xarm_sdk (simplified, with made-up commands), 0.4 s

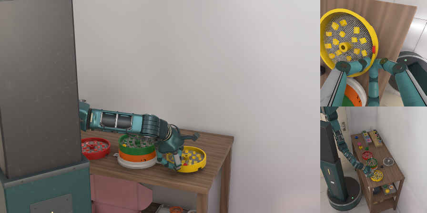R -51 -466 40, 13 -30 -94, -37 87 -33, 2, tips 0 -14 153, 6 3 151, -6 3 150. Base. Camera -1288 316 830, 80 -47 -37, -50 -86 0
arm.set_servo_cartesian([-50.9, -466.1, 40.0, -160.9, 0.1, -157.0])
arm.set_gripper_position(12)
arm.move_thumb(0.0, -14.1, 152.9)
arm.move_index(5.9, 3.4, 151.0)
arm.move_middle(-6.0, 3.5, 149.8)
base.move(0.0, 0.0, 0.0)

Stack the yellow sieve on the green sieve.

arm.set_servo_cartesian([-36.3, -455.9, 126.7, -161.5, -0.5, -148.7])
arm.set_gripper_position(0)
arm.move_thumb(0.0, 0.9, 145.2)
arm.move_index(-7.2, -4.4, 142.1)
arm.move_middle(4.9, -2.5, 142.8)
base.move(-0.4, 0.0, 0.0)
